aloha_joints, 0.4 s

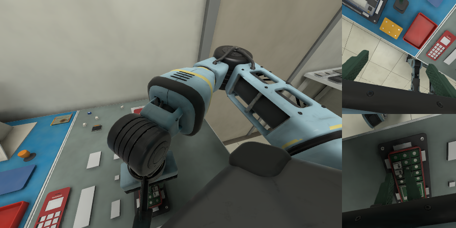R joints 132 25 -93 134 96 -85 -52, 321 -66 44, 0 0 -100, 32 95 0, 22. L joints 146 70 -80 113 -70 114 -131, 417 365 213, 0 0 -100, 0 -100 0, 110. Torso joints 298. Base. Head -35 43. Camera 215 -47 401, 60 -42 -68, -57 -82 0
[2.542, 1.217, -1.403, 1.980, -1.219, 1.987, -2.291, 1.00, 2.307, 0.437, -1.615, 2.347, 1.678, -1.491, -0.915, 0.20, 0.298, 0.000, 0.000, 0.000, -0.609, 0.751]

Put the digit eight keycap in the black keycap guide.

[2.542, 1.217, -1.403, 1.980, -1.219, 1.987, -2.291, 1.00, 2.350, 0.528, -1.555, 2.279, 1.766, -1.550, -1.067, 0.20, 0.298, 0.000, 0.000, 0.000, -0.609, 0.751]
